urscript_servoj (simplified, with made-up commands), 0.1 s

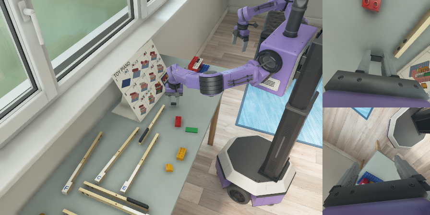R joints 111 65 76 134 -47 -105 40, 367 -196 901, 0 0 -100, -88 48 0, 94. L joints 115 71 44 106 -67 -78 -1, 461 377 761, 1 0 -100, 82 57 1, 31. Torso joints 660. Base. Camera -211 1339 1763, 47 -59 -66, -79 -61 -1
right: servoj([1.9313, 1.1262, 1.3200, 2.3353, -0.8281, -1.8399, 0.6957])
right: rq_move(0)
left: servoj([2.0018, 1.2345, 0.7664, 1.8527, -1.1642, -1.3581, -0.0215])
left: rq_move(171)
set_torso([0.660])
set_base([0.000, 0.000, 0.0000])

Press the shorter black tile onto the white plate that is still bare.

right: servoj([1.9306, 1.1273, 1.3199, 2.3345, -0.8286, -1.8397, 0.6937])
left: servoj([2.0862, 1.1779, 0.7766, 1.8960, -1.0761, -1.4383, 0.1793])
left: rq_move(255)
set_base([0.000, 0.000, 0.0002])
